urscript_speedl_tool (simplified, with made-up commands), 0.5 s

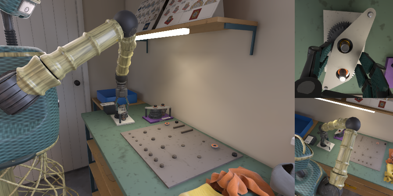R -187 401 1239, -2 100 1, 98 2 19, 65. Base. Camera 499, 0 26 97, 100 0 0

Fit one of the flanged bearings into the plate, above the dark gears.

speedl(in_tool([-0.009, 0.013, -0.085, 0.00, 0.00, 0.00]), a=5)
rq_move(107)
set_base([0.000, 0.000, 0.000])
